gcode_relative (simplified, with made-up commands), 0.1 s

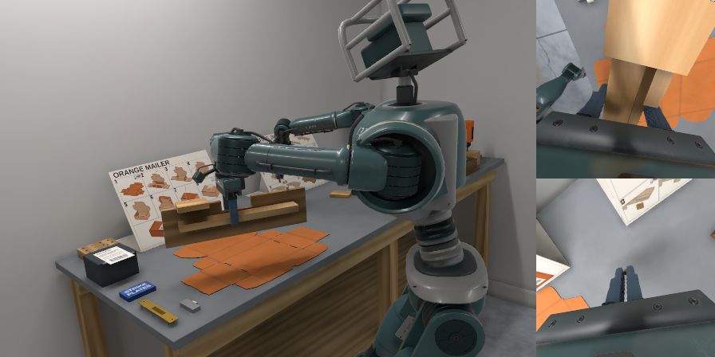R 508 -594 150, 21 -27 -94, -77 -64 1, 6. L 498 -28 178, 0 0 -100, 57 -82 -1, 58. Base. Camera 31 1096 590, 29 -92 -25, -96 -28 -8

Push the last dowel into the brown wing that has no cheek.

T1 G91 G1 X0.0 Y0.0 Z0.0 A0.0 B0.0 C0.0 S0.2
T2 G91 G1 X0.0 Y0.0 Z0.0 A0.0 B0.0 C0.0 S17.8
M100 (base) 0.4 -2.1 -0.3
